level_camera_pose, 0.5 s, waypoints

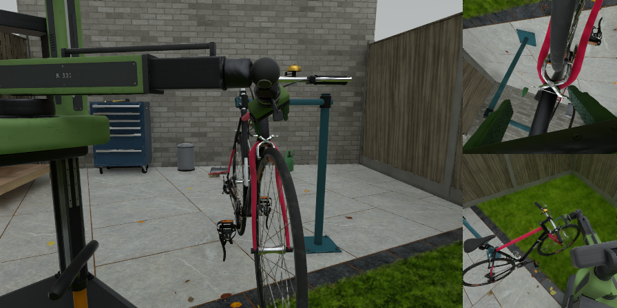R 127 74 984, 17 55 82, -85 50 -15, 88. Camera 993, 0 17 99, 100 0 0
R532518496517555582415550485088

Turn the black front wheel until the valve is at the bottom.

R532540496518553583415551486089
